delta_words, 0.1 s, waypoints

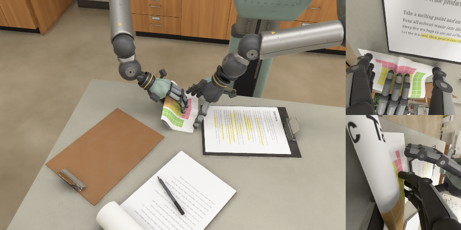R 35 754 759, 77 62 -12, 61 -78 -10, 0, tips 0 -8 146, 23 -2 145, 0 9 148, -23 -2 146. L 82 754 748, -47 88 7, 1 9 -100, 126, tips 0 76 145, 23 -74 146, 0 -74 147, -23 -74 147. Camera 781, 0 73 69, 100 0 0

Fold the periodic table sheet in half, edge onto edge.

R right 0 open 1t500512495i500498499m500491496r500499500 L left 2 down 4 cw 3t500500500i500500500r500500500
